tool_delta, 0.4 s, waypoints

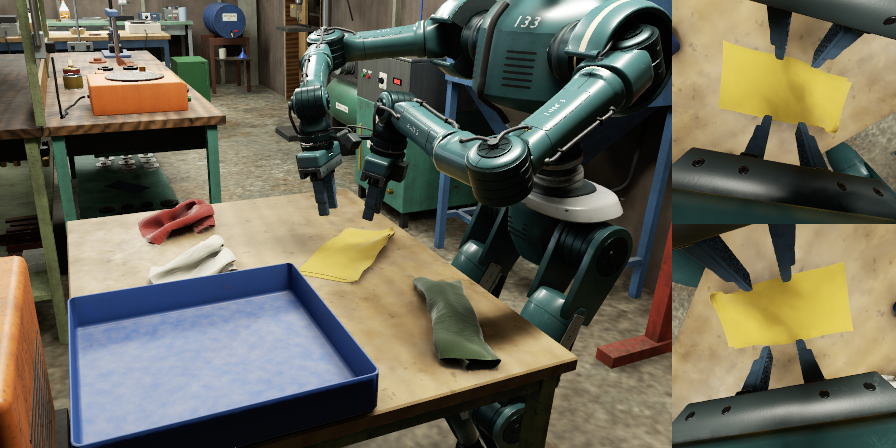R -10 422 1157, 17 98 -5, -36 1 -93, 34. L 78 418 1124, -17 98 7, 37 0 93, 34. Base. Camera 518, 1 37 93, 100 -2 0

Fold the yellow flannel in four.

R497500521500499500500 L498500522500499501500 B500500500
